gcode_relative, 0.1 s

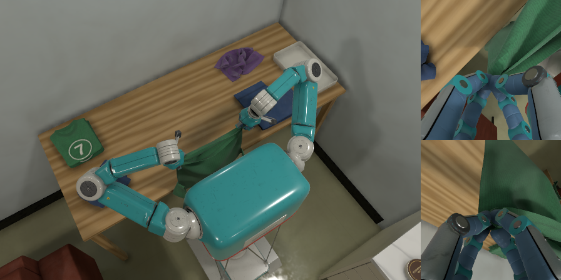R 263 -161 1159, 25 14 -96, -1 99 15, 1, tips 0 -5 123, 5 0 124, 0 9 116, -10 0 123. L 269 155 1159, 24 -15 -96, -3 -99 15, 0, tips 0 5 115, 2 0 121, 0 -6 125, -10 0 124. Base. Camera -265 328 2351, 40 -25 -88, -53 -85 0

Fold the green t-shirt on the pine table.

T1 G91 G1 X0.0 Y-0.1 Z-9.9 A0.0 B0.0 C0.0 S0.0
T2 G91 G1 X-0.2 Y0.0 Z-10.0
